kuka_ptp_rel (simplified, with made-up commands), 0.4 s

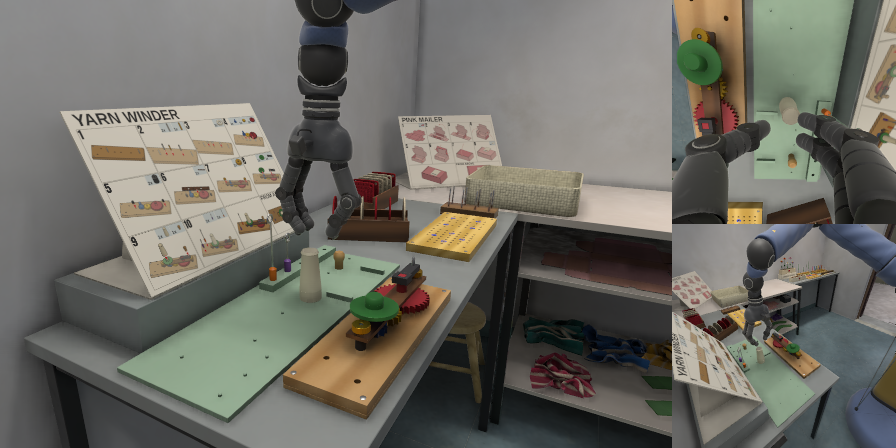R joints -19 122 5 103 -63 24 123, 637 -675 151, 4 1 -100, 99 -10 4, 34, tips 0 -29 177, 15 27 178, -15 28 178. Torso joints 568. Base. Camera 320 -13 373, 38 -88 -29, -92 -39 0

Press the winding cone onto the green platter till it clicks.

PTP_REL {A1 -1.83, A2 -0.26, A3 0.74, A4 -0.15, A5 1.28, A6 -1.25, A7 0.63}
GRIP(34.6)
